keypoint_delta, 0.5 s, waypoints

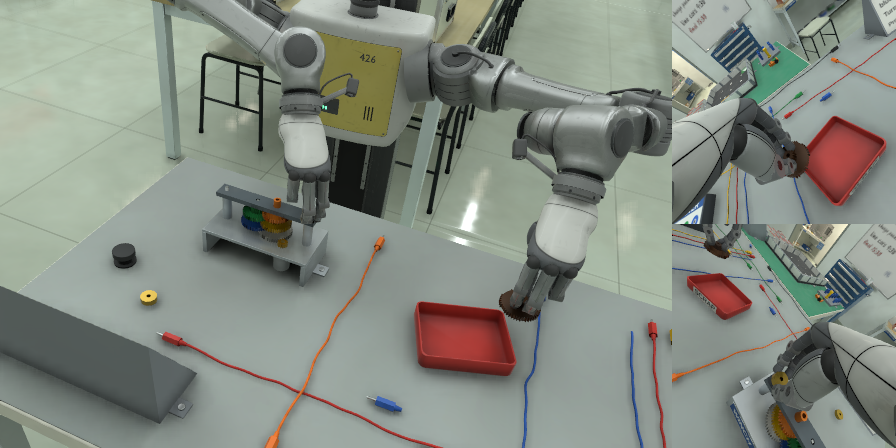R 15 525 714, 1 100 1, 16 1 -99, 15, tips 16 34 134, 27 65 136, 7 66 135, -11 47 60. L 320 519 547, 0 100 0, 36 0 93, 9, tips 16 -36 134, 26 -63 136, 7 -61 136, -11 -46 63. Camera 648, 7 61 79, 99 -11 0

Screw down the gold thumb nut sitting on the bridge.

R501500502521500474476499520t500514495i498491497m500493497r500500500 L500500500497501492504501509t500494498i500504499m500502499r500501501
